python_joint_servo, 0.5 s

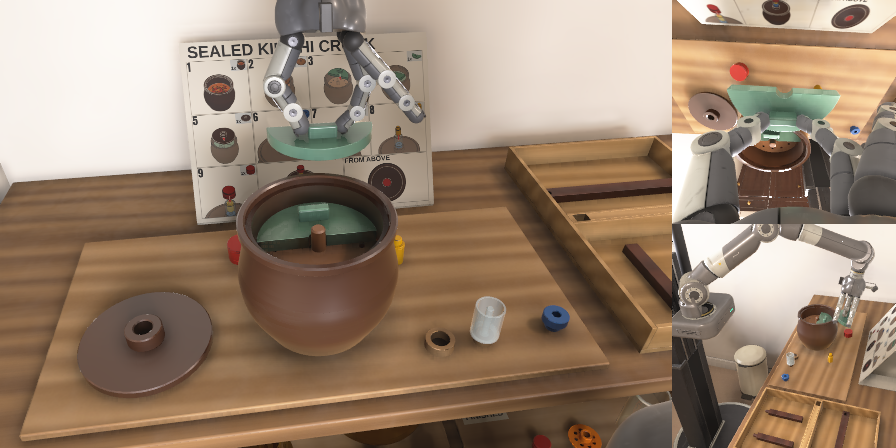R joints -28 51 -21 63 -8 93 75, 682 211 1102, -17 2 -99, -10 -99 -1, 34, tips 0 -31 175, 30 120 161, 0 26 178, -30 120 161. Torso joints 886. Base. Camera 19 356 1444, 77 -19 -61, -24 -97 0
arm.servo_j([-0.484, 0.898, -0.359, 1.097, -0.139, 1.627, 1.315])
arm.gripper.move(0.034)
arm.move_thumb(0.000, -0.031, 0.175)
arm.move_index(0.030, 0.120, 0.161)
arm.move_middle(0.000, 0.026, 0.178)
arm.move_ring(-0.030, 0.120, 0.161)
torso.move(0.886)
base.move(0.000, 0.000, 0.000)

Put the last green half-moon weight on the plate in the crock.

arm.servo_j([-0.648, 0.628, -0.376, 1.502, -0.107, 1.451, 1.432])
arm.gripper.move(0.019)
arm.move_thumb(0.000, -0.013, 0.170)
arm.move_index(0.030, 0.121, 0.161)
arm.move_middle(0.000, -0.002, 0.166)
arm.move_ring(-0.030, 0.121, 0.161)
